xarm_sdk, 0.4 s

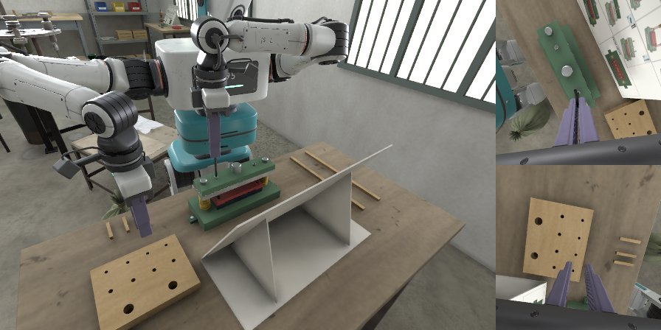R 410 -309 108, 0 -1 -100, -99 -17 0, 25. L 330 -110 204, 0 0 -100, 99 -16 0, 4. Base. Camera 836 -284 539, -72 38 -58, 44 90 4
right.set_servo_cartesian([409.6, -308.7, 107.7, 179.9, -0.3, -80.1])
right.set_gripper_position(169)
left.set_servo_cartesian([330.1, -110.4, 204.2, 180.0, 0.0, 80.7])
left.set_gripper_position(28)
base.move(0.0, 0.0, 0.0)

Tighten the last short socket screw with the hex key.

right.set_servo_cartesian([409.6, -308.6, 107.6, 179.9, -0.3, -80.1])
left.set_servo_cartesian([329.2, -109.7, 203.2, 179.9, 0.0, 52.7])
left.set_gripper_position(0)
base.move(0.1, 0.0, 0.0)
